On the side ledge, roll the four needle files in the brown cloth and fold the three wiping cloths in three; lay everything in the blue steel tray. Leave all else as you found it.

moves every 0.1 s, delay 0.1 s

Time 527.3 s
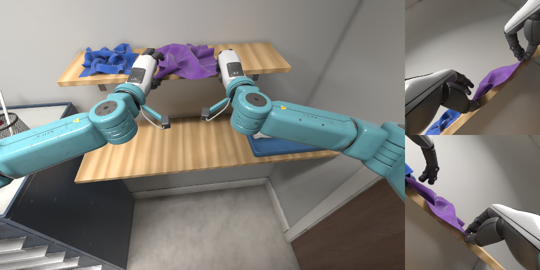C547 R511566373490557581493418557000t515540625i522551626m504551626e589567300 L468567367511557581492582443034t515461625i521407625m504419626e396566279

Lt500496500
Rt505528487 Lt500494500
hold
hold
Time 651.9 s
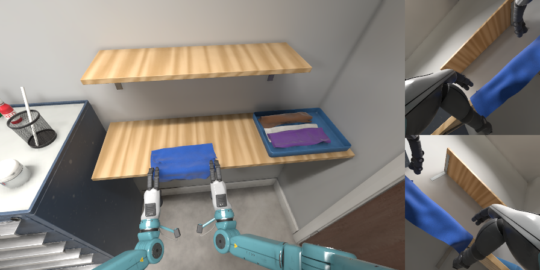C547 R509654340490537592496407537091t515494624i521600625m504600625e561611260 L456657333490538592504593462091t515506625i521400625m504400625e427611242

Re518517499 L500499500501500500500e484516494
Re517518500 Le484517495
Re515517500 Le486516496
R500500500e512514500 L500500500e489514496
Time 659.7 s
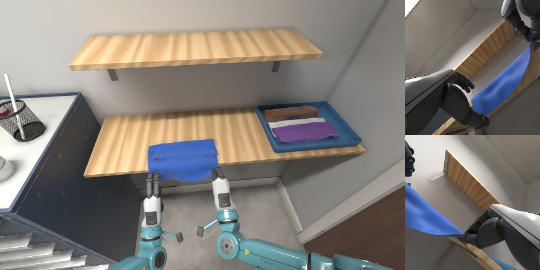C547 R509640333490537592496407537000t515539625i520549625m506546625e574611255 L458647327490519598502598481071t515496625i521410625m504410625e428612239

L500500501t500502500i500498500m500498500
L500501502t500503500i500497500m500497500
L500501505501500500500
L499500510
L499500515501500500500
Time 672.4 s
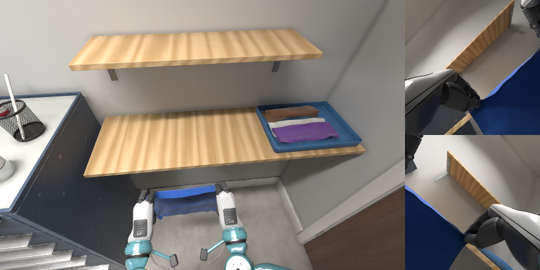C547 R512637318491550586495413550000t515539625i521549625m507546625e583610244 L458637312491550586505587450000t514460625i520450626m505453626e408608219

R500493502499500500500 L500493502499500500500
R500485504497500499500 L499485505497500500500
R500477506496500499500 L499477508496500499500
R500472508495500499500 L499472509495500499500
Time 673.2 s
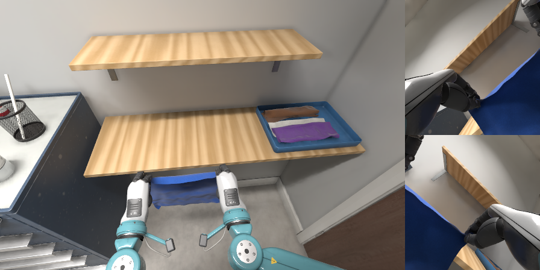C547 R511623323491558581494419558000t515539625i521549625m506545624e587608246 L458623317492558581506581442000t514460625i520450626m505453626e404606220

R498472510495500500500 L498472512494500500500
R499471511494500500500 L499471512495500500500
R499470512494500499500 L499470512495500499500
R499471513495500499500 L498471513494500499500
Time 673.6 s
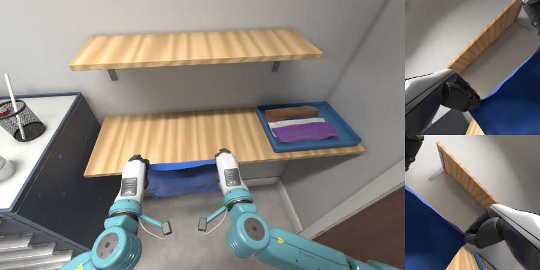C547 R511610328492566575493425565000t516539625i521549625m506543623e586608251 L457610322493565575507576435000t514460625i520450625m505453626e404606225

R498473514495500499500 L498473514494499500500
R498477515494500500500e491496523 L498476514495499500500e502497526
R499483515494500500500 L499483514494500499500
R499488515494500499500 L498488515494500499500
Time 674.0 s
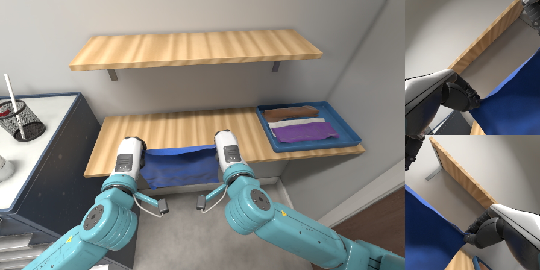C547 R510600333492571570492429570000t516539625i521549625m506543623e582607259 L457600327492571570508571430000t514460625i520450625m505453626e405605235

R498494517494500499500 L498494517494500499500
R498498519494500499500 L498498519494500500500
R498501521494500500500 L497500521494500500500
R498501522494500500500 L498501522494500499500
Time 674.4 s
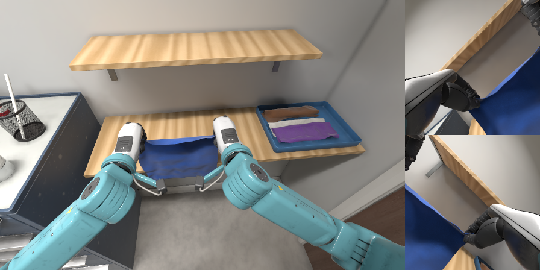C547 R509597341493577563491437577000t516539625i521549625m506543623e578605267 L456597335493578563508563423000t514460625i520450625m505453626e406604244

R498501523494500499500 L498502523494500499500
R498502523494500499500 L497502523495500499500
R498503522494500500500e494492517 L497503522495500499500e501492519
R498504521495500500500e494491516 L497504521494500499500
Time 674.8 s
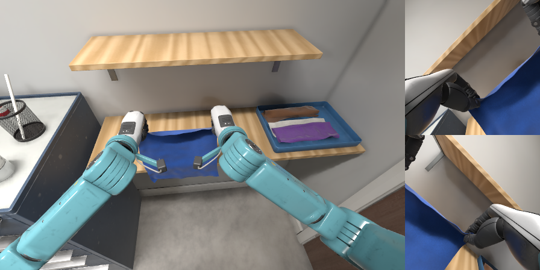C547 R508598350494583556491444582000t516539625i521549625m506543623e574603273 L455598344494583556509556418000t514460625i520450625m505453626e408602252

R498505521495500499500 L498505521494500500500
R498506520495500499500 L498506520495500500500
R498509519496500500500 L498509519496500499500
R498511518496500500500 L498511519496500499500
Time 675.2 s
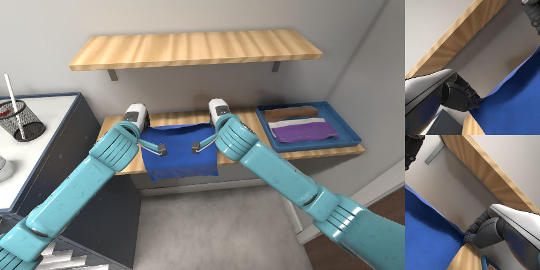C547 R507601358495586550490450586000t516539625i521549625m506543623e572600279 L454601352495587550509550414000t514460625i520450625m505452626e410598259

R499512518496500500500 L498512518496500500500
R499513518496500500500 L498512518496500500500
R498514517496500500500 L498514517496500499500
R498513516496500499500 L498514516496500499500
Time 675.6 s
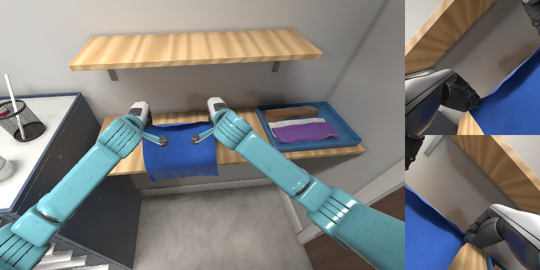C547 R506607366495590544491456589000t516539625i521549625m506543623e569598282 L453606360495590544510544411000t514460625i520450625m505452626e412597263

R499513515496500499500 L498514515497501500500
R499513515497500500500 L498513514497500500500
R498514513497500500500 L499513513497500500500
R499514512498500500500 L499513512498500500500
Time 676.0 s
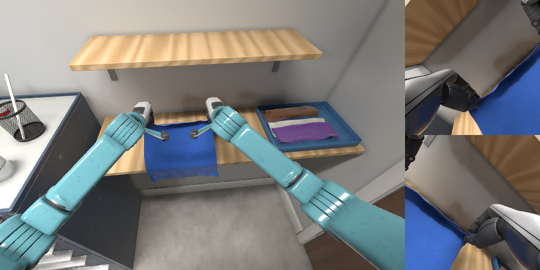C547 R506613372496592539490461591000t516539625i521549625m506543623e565596285 L452612366496592539510539408000t514459625i520450625m505452626e415595267

R499513512498500500500 L498514512498500500500
R499514511498500500500 L499514511498500499500
R499513511498500500500 L499513511498500499500
R499512511498500500500 L499512511498500500500
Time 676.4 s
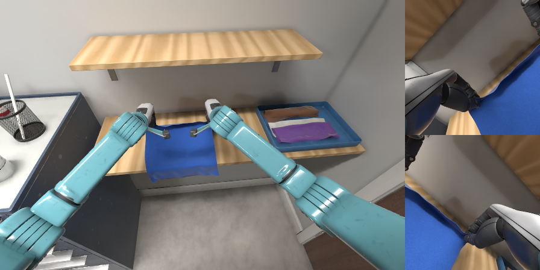C547 R505619377496593536490464593000t516539625i521549625m506543623e563595287 L452618371497593536510536407000t514459625i520450625m505452626e418594269

R499510510498500500500 L499510511498500500500
R499509510497500500500 L499509510498500500500
R500507510 L498507509498500500500
R500506509498500499500 L499506508498500500500
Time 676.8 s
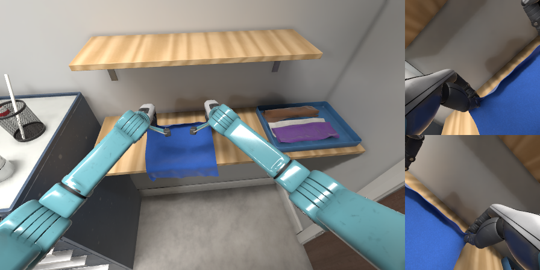C547 R505623381496594533490467594000t516539625i521549625m506543623e560593289 L451623376497594533510533406000t514459625i520450625m505452626e420592272

R499505507 L500505507
R499503505499500500500 L499503505499500500500
L499501503
hold
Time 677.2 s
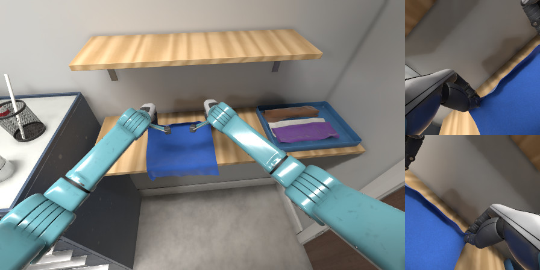C547 R504625384497595531490469595000t516539625i521549625m506543623e557591291 L451624378497595531510531406000t514459625i520450625m505452626e422591275

hold
hold
hold
hold
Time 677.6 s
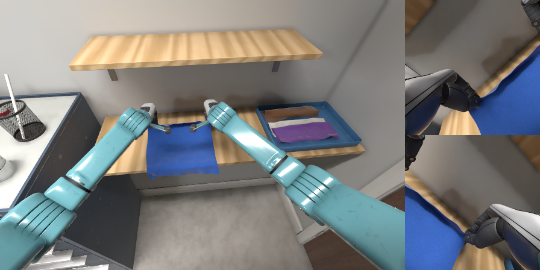C547 R504625384497595531490469595000t516539625i521549625m506543623e557591291 L451624378497595531510531406000t514459625i520450625m505452626e422590275

hold
hold
hold
R500500503 L500501502
R500500505 L499501505
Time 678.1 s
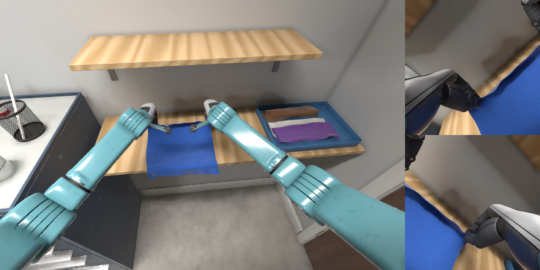C547 R504625384497595531490469595000t516539625i521549625m506543623e557591291 L451624378497595531510531406000t514459625i520450625m505452626e422590275

R500500505 L499500505
R499500503 L500500503
R500500499e504499502 L500500498
R501501493e507503498 L501500493
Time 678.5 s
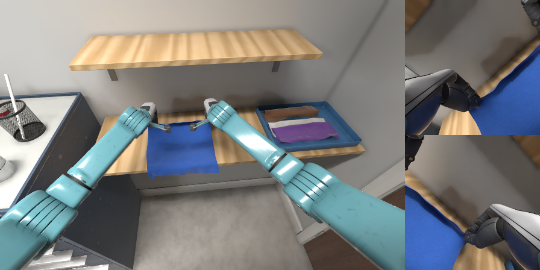C547 R504625386497595531490469595000t516539625i521549625m506543623e556590292 L451625380497595531510531405000t514459625i520450625m505452626e423590276

R502502487501500500500 L501502487501500500500
R502503483 L502503483e490508488
R502504482501500500500 L501504482501500500500
R502505483 L501505483501500500500
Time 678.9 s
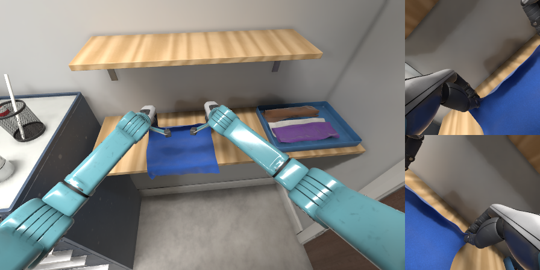C547 R505625381497595532490468594000t516539625i521549625m506543624e559593290 L452625375497595532510532406000t514459625i520450625m505452626e421592272

R502506484501500500500 L501506484
R502507484 L502507484
R502508484 L502508484501500500500
R501508484501500500500 L501508484
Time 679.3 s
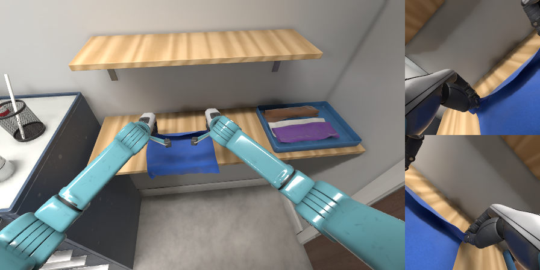C547 R506628374497594533490467594000t516539625i521549625m506543624e563597285 L452627368497594533510533406000t514459625i520450625m505452626e418596267

R501508485 L501508485
R502508486501500500500 L501507487
R502507487 L502507487501500500500
R501507488501500500500 L501507488
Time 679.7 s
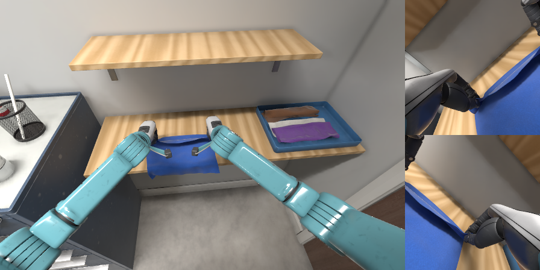C547 R506631368496594534490465593000t516539625i521549625m506543624e565601280 L453631362497594534510534407000t514459625i520450625m505452626e416600261

R501507489 L501507489501500500500
R501506490501500500500 L501506490
R501506491501500500500 L501506491501500500500
R501504492 L501505492501500501500
